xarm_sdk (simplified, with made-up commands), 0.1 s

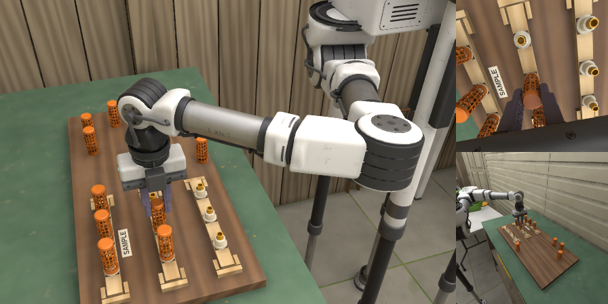R 650 133 98, 0 1 -100, -100 -1 0, 24. Base. Camera 708 753 702, -24 -75 -62, -95 30 0
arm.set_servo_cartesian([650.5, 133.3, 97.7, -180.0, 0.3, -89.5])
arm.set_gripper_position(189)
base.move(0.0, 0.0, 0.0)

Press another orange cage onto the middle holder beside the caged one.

arm.set_servo_cartesian([650.3, 132.6, 97.5, -180.1, 0.1, -89.5])
arm.set_gripper_position(320)
